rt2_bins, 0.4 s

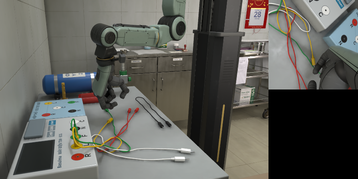R 324 145 81, -61 -32 -72, 74 8 -66, 10, tips 22 36 129, 24 77 131, 8 53 89, -13 48 80. Base. Camera 400 1000 385, -15 -95 -29, -99 15 0

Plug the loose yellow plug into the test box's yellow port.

0 128 128 128 128 128 128 233 128 128 128 128 128 128 128 128 128 128 128 128 128 128 128
